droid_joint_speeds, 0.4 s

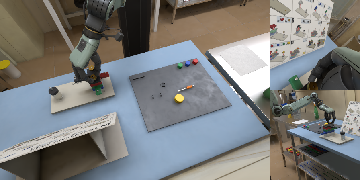R joints -5 7 100 -23 -79 39, 617 -21 135, 1 0 -100, 81 -58 0, 15, tips 18 39 148, 31 73 150, 8 72 150, -13 52 67. Torso joints 839. Base. Camera 936 246 600, -51 -14 -85, -20 98 -4

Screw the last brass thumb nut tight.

[-0.23, 0.35, -0.47, -0.54, -0.73, 1.42, 1.00, 0.000, 0.000, 0.000, 0.000, 0.000, 0.000, 0.000, 0.000, 0.000, 0.000, 0.000, 0.000, 0.000, 0.000, 0.000, 0.000]
